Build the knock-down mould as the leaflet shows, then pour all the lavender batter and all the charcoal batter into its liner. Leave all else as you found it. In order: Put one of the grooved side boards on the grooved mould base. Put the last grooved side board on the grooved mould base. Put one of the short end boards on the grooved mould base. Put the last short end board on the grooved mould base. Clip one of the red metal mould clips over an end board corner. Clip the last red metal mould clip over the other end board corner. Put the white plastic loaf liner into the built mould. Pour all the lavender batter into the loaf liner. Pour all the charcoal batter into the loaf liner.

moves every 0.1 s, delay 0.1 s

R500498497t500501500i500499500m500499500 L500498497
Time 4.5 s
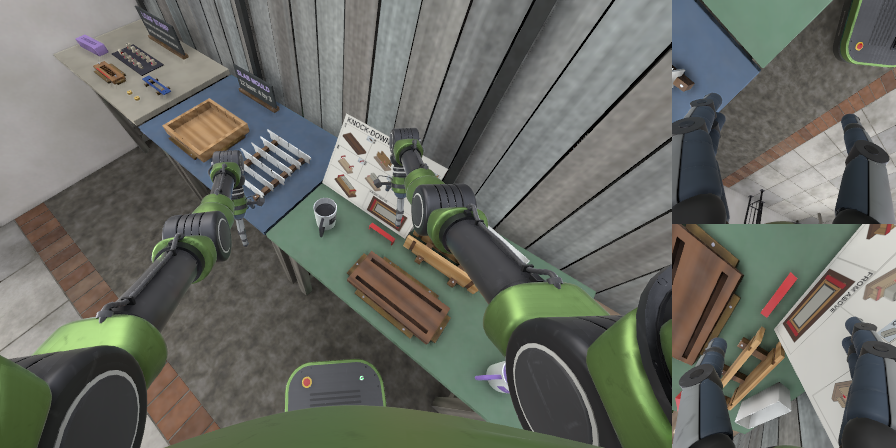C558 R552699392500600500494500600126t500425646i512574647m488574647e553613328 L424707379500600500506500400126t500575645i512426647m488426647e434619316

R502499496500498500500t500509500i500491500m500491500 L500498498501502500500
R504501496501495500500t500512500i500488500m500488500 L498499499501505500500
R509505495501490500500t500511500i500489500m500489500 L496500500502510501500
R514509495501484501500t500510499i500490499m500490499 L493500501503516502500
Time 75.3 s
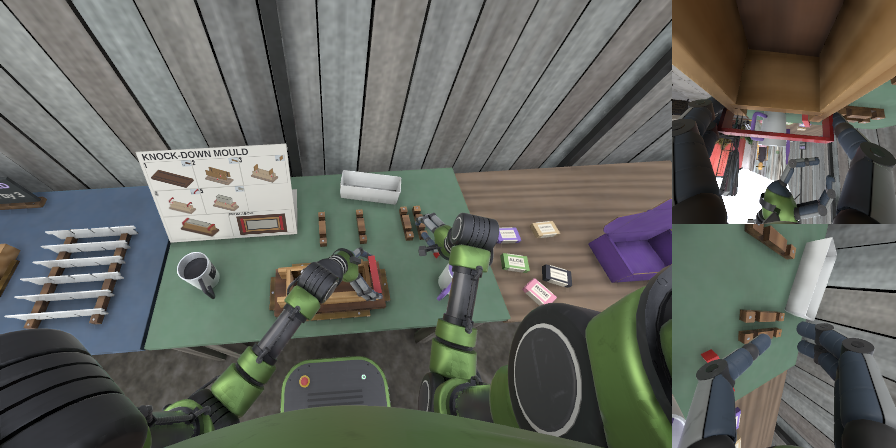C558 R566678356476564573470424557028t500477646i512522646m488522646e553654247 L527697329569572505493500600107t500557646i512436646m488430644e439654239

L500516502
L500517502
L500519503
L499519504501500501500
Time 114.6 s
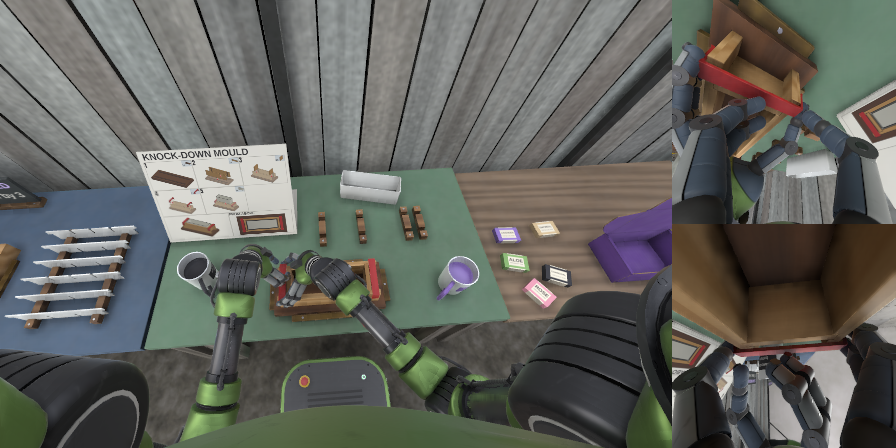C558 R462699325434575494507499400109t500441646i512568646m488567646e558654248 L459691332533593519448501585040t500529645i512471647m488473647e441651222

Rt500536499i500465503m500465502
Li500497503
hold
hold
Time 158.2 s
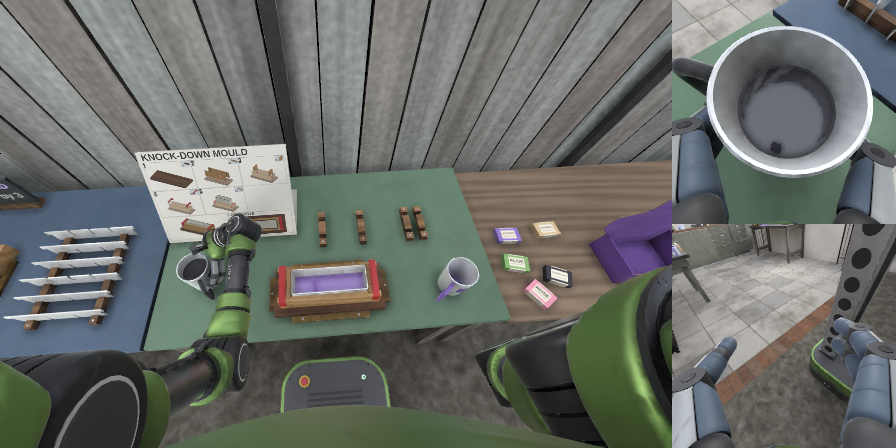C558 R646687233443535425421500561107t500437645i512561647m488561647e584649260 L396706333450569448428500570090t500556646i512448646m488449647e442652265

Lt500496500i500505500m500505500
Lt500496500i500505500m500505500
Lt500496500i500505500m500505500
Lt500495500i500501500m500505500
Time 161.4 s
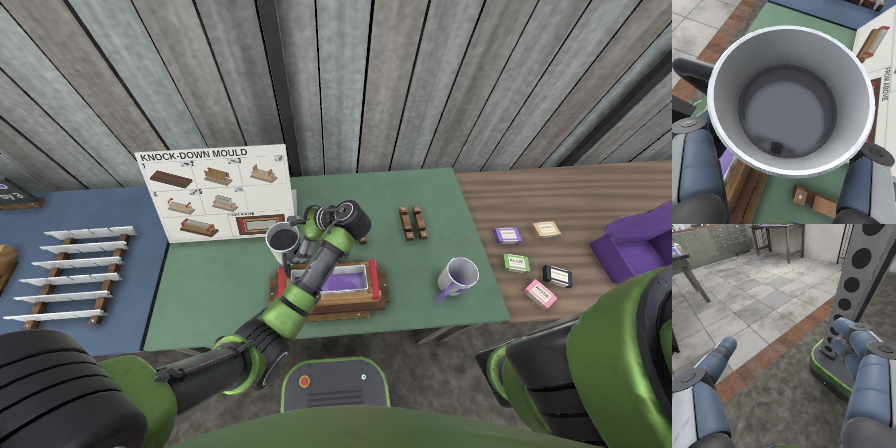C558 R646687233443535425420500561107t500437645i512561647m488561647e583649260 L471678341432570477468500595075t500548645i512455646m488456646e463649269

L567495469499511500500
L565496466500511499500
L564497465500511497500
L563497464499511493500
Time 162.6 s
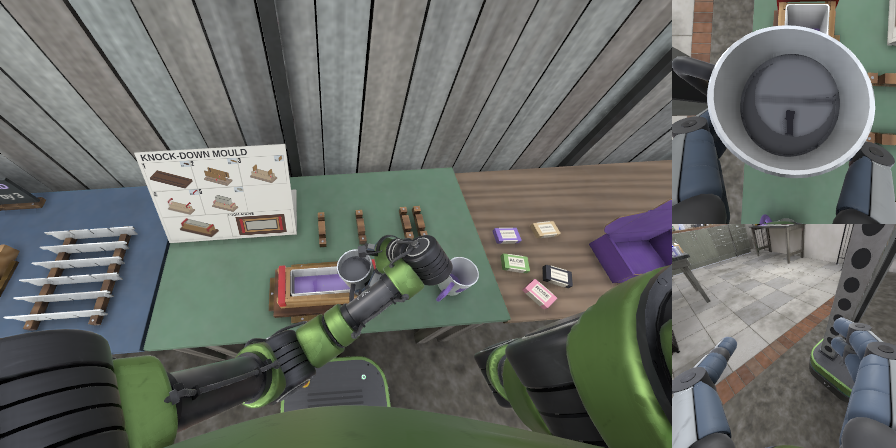C558 R646687233443535425421500561107t500437645i512561647m488561647e583649260 L517675319455588488496511599075t500548645i512456646m488456647e473648263

L501497499498500496500
hold
hold
hold
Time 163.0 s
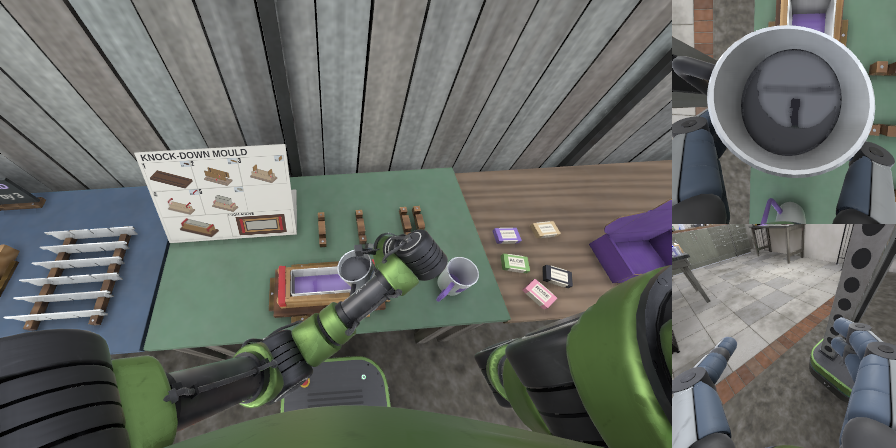C558 R646687233443535425421500561107t500437645i512561647m488561647e583649260 L518674318461591485497514599075t500548645i512456646m488456647e472648263

hold
hold
L499498499
L498498499
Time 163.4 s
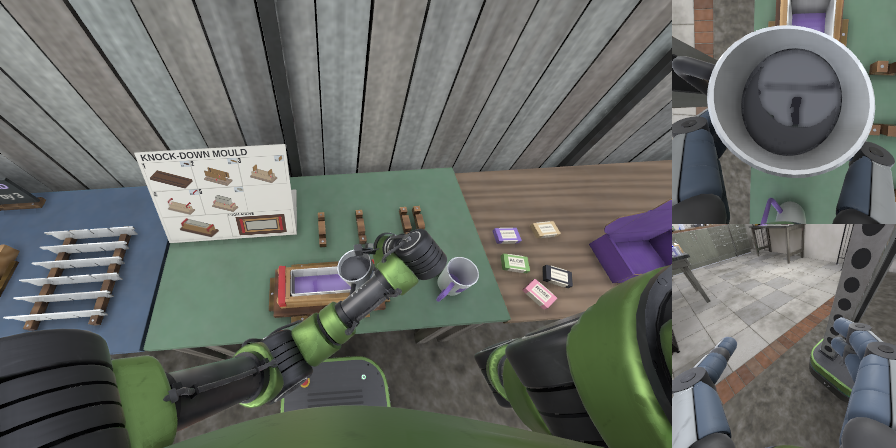C558 R646687233443535425421500561107t500437645i512561647m488561647e583649260 L518674318461591485497515599075t500548645i512456646m488456647e472648263

hold
hold
hold
hold
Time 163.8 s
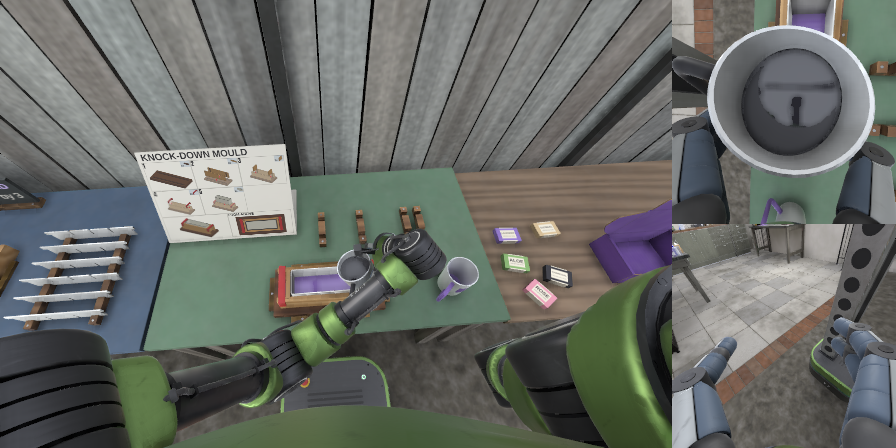C558 R646687233443535425421500561107t500437645i512561647m488561647e583649260 L518674318461591485497515599075t500548645i512456646m488456647e472648263

L501497498499500495500
L503496497498500490500
L503496497496501485500
L502496497495501483500
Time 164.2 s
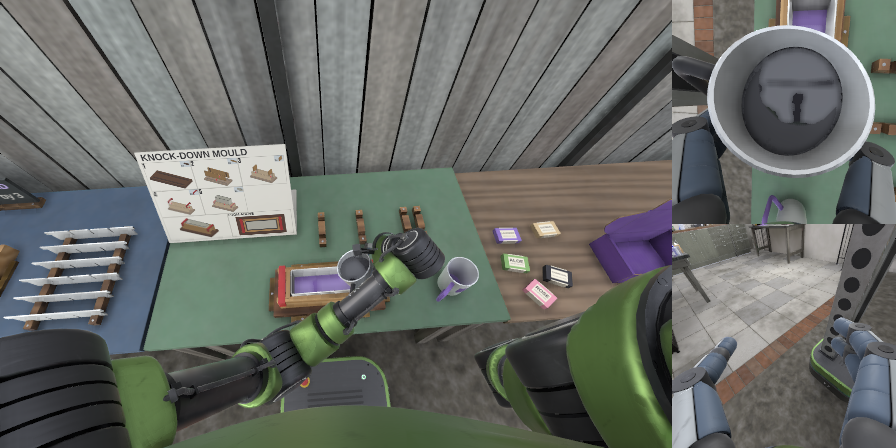C558 R646687233443535425421500561107t500437645i512561647m488561647e583649260 L519674318465592485497516599075t500548645i512456646m488456647e471648263

L501497498495500482500
L501497499495500481500
L501497499495500482500
L500498499495500483500
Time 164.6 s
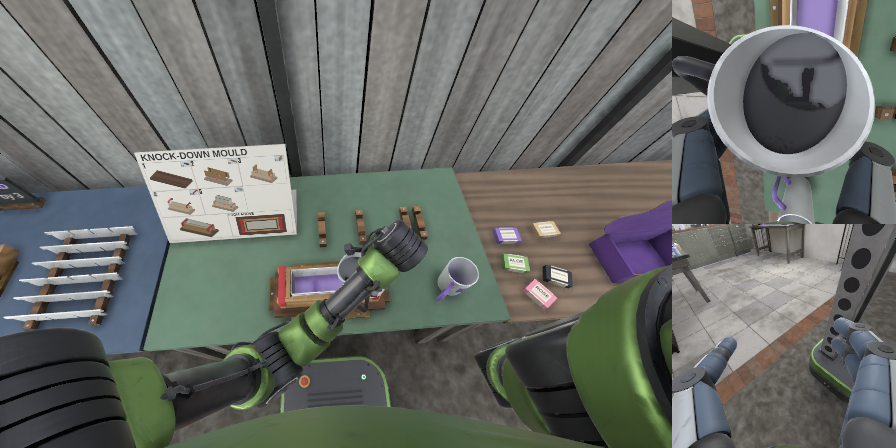C558 R646687233443535425421500561107t500437645i512561647m488561647e583649260 L520674318486597479502522598075t500548645i512456646m488456647e465650262

L499499499495500484500
L498500499496500485500
L498501499496500486500
L498501499497500488500
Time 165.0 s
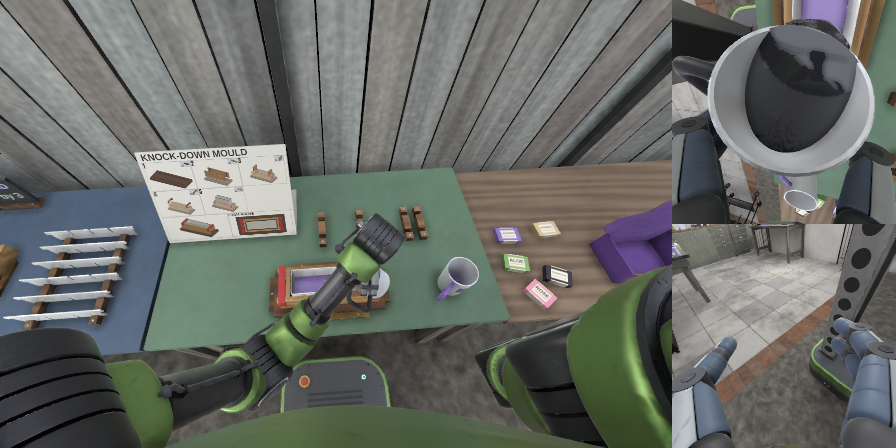C558 R646687233443535425421500561107t500437645i512561647m488561647e583649260 L521674317501597474506526596075t500548645i512456646m488456646e461651261

L498502499497500489500
L498502500497500489500
L497503500497500490500
L497503500497500490500
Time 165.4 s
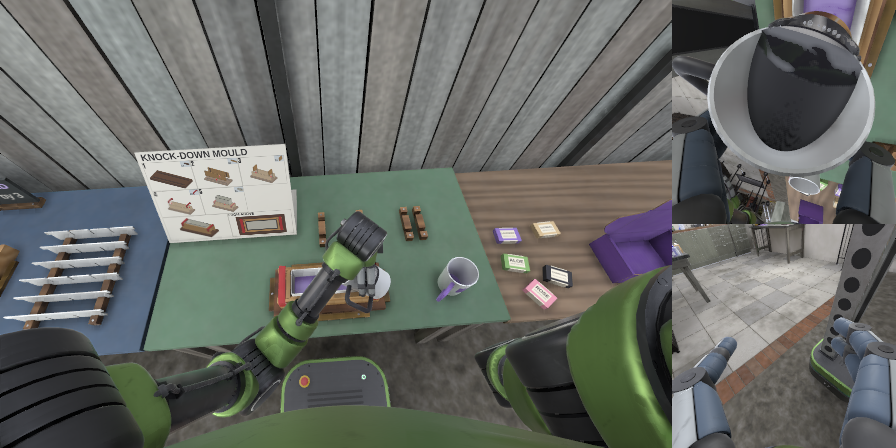C558 R646687233443535425421500561107t500437645i512561647m488561647e583649260 L521675317513595470510529595075t500548645i512456646m488456646e457652260

L496502499498500490500
L496502499497500489500
L496501499497500489500
L497501500497500489500
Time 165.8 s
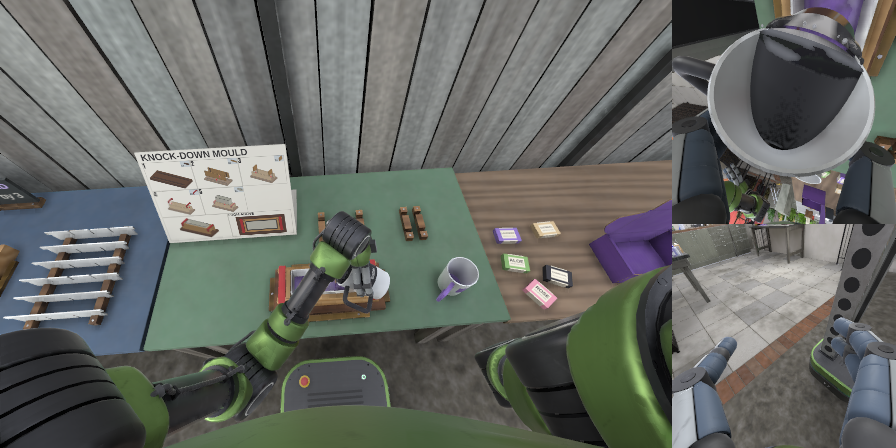C558 R646687233443535425421500561107t500437645i512561647m488561647e583649260 L520677318524591467513530594075t500548645i512456646m488456646e454653257

L496501500497499489500
L496501500497499489500
L495500500497500490500
L495500500498500490500
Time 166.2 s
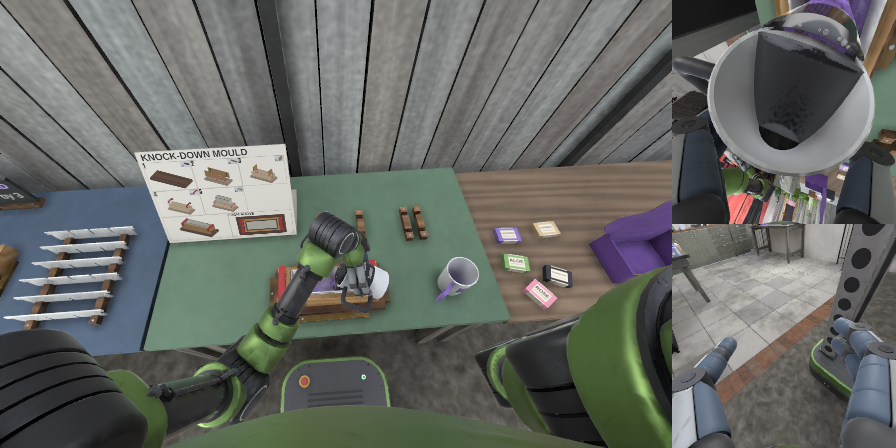C558 R646687233443535425421500561107t500437645i512561647m488561647e583649260 L520677318535587464516532593075t500548645i512456646m488456646e451654255

L495500500497500490500
L495499500497500489500
L495498500497500489500
L495498500497500489500
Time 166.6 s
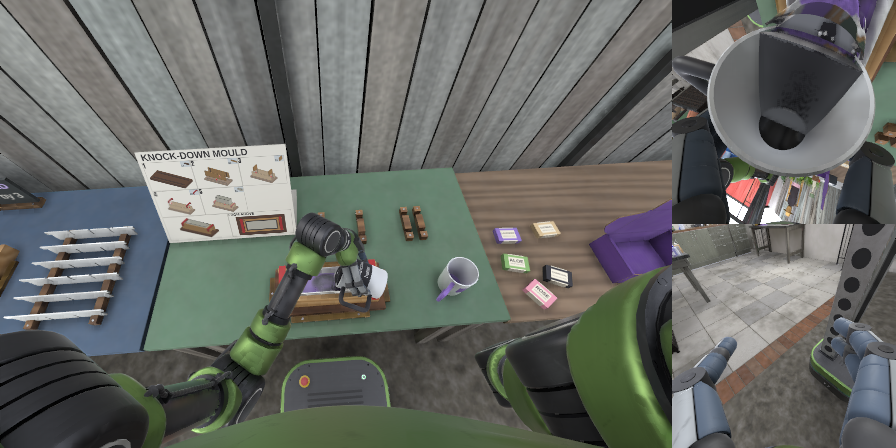C558 R646687233443535425421500561107t500437645i512561647m488561647e583649260 L519677318544581461520533592075t500548645i512456646m488456646e448654253

L494498500497500490500
L494498500497500489500
L493497501497500489500
L493496501497500487500
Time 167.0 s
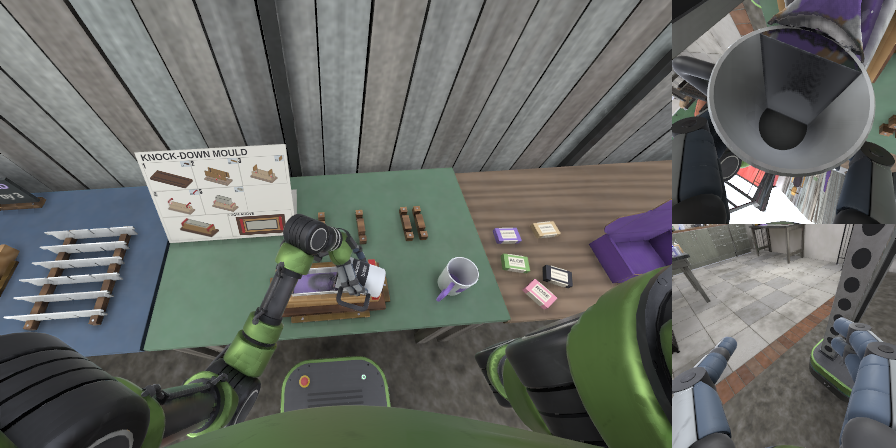C558 R646687233443535425421500561107t500437645i512561647m488561647e583649260 L517677318555573458525534591075t500548645i512456646m488456646e446654251

L493496501497500486500
L492496501496500485500
L491495501496499484500
L489494502495499483500
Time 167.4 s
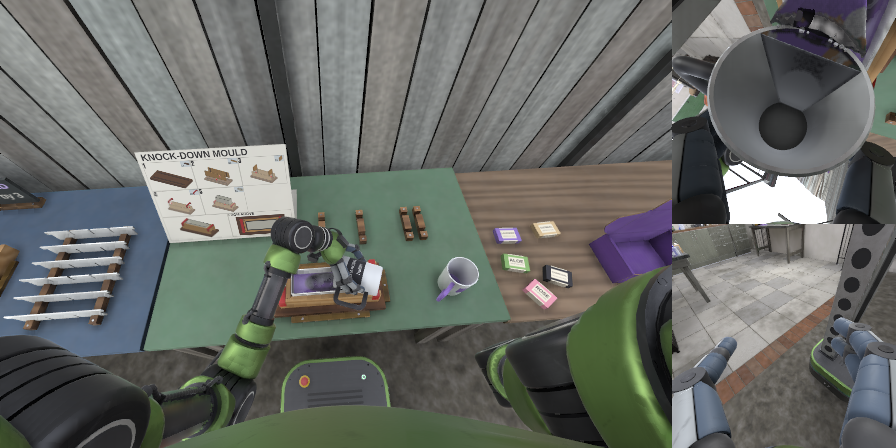C558 R646687233443535425421500561107t500437645i512561647m488561647e583649260 L516676319564563456529533590075t500548645i512456646m488456646e445654249

L488494502495500482500
L487494502494500481500
L487493502494500480500
L486493502494500479500
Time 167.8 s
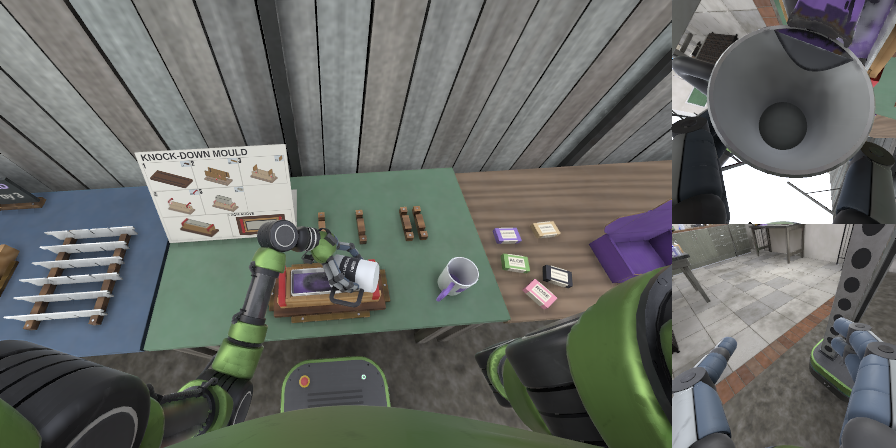C558 R646687233443535425421500561107t500437645i512561647m488561647e583649260 L513674320574547453535532588075t500548645i512455646m488456646e444654248

L486493503494500479500
L485493503494500478500
L485492503494500479500
L485491503494500479500
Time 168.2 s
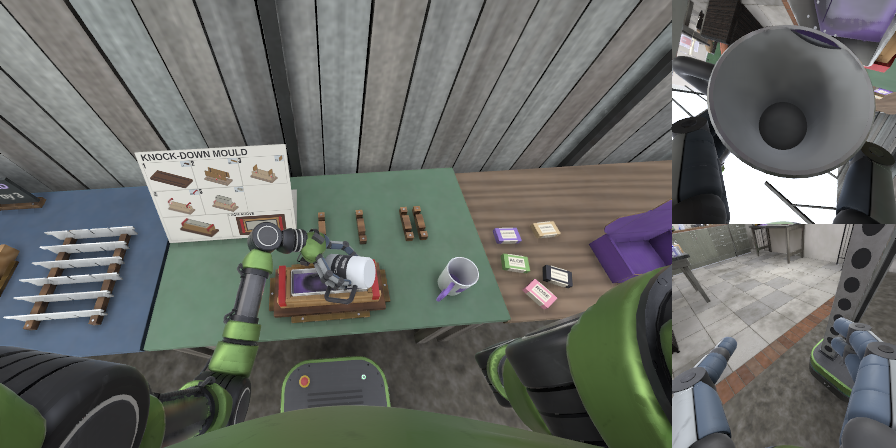C558 R646687233443535425421500561107t500437645i512561647m488561647e584649260 L509671321583525450543529586075t500548645i512455646m488456646e444654248

L485491503495500480500
L486491503495500481500
L488492502496500483500
L490493502496500486500
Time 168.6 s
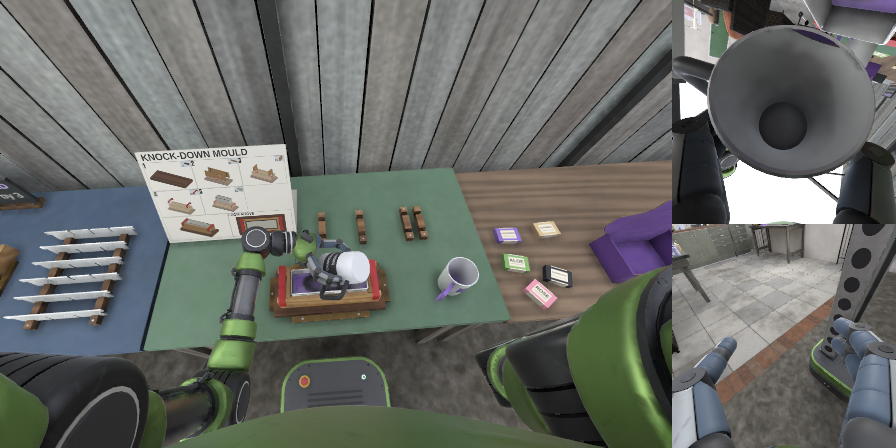C558 R646687233443535425421500561107t500437645i512561647m488561647e584649260 L504668322586500449549524584075t500548645i512455646m488456646e444654250

L493495501497500490500
hold
hold
hold
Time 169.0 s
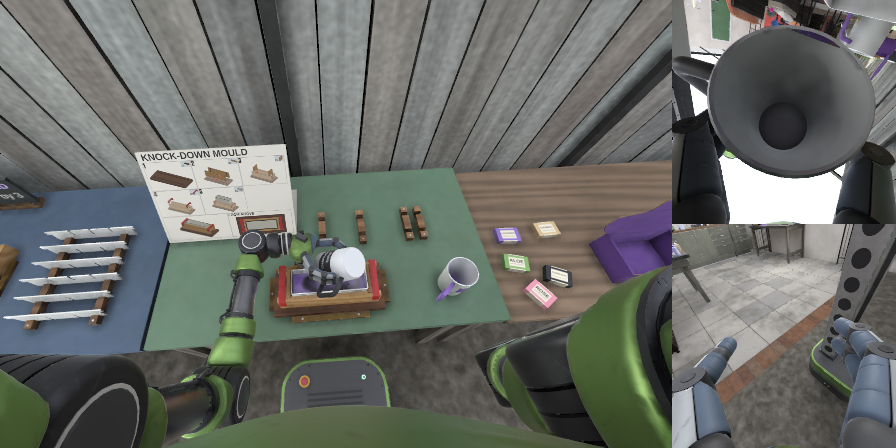C558 R646687233443535425421500561107t500437645i512561647m488561647e584649260 L502666323586489449552521583075t500548645i512455646m488456646e444654251

hold
hold
hold
hold
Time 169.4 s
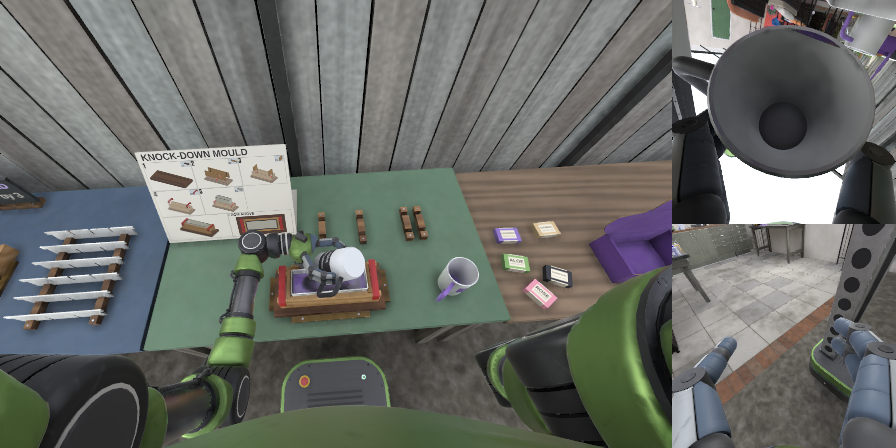C558 R646687233443535425421500561107t500437645i512561647m488561647e584649260 L502666323586489449552521583075t500548645i512455646m488456646e444654251

hold
hold
hold
hold
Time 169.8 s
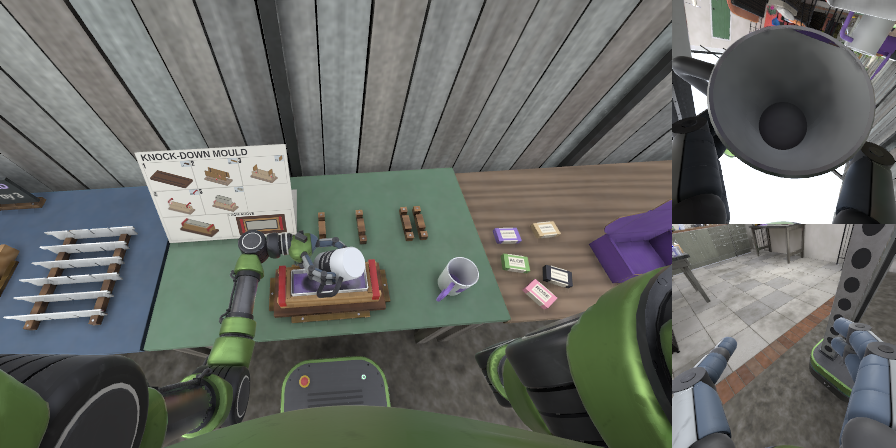C558 R646687233443535425421500561107t500437645i512561647m488561647e584649260 L502666323586489449552521583075t500548645i512455646m488456646e444654251

hold
hold
hold
hold
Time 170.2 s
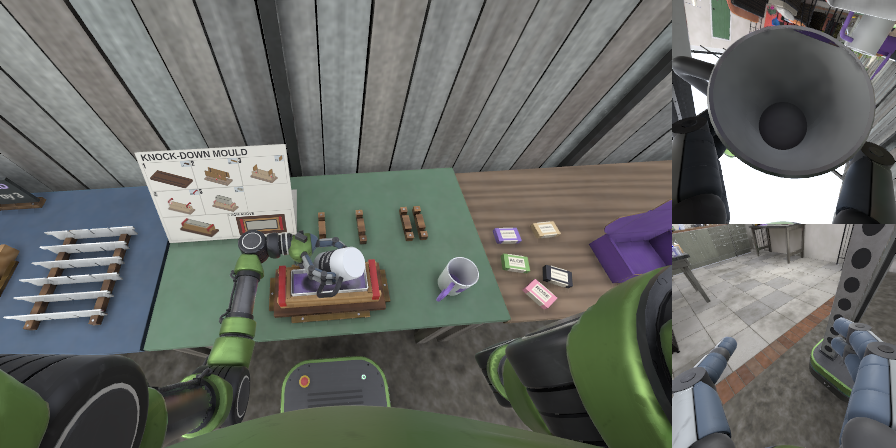C558 R646687233443535425421500561107t500437645i512561647m488561647e584649260 L502666323586489449552521583075t500548645i512455646m488456646e444654251

L501500498501500503500
L503502497502500507500
L508504496504500513500
L511507495505500517500
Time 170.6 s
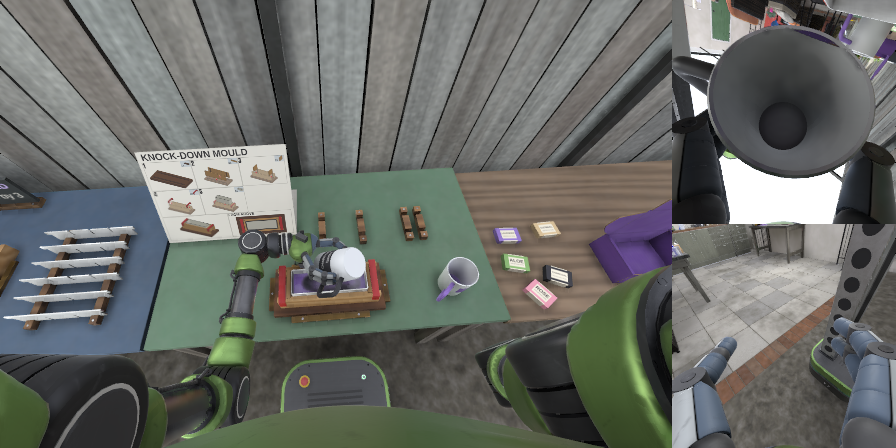C558 R646687233443535425421500561107t500437645i512561647m488561647e584649260 L503666323586492449551522583075t500548645i512455646m488456646e444654251

L514508495506500521500
L515508495507499523500
L515508495507500524500
L515508495507500525500
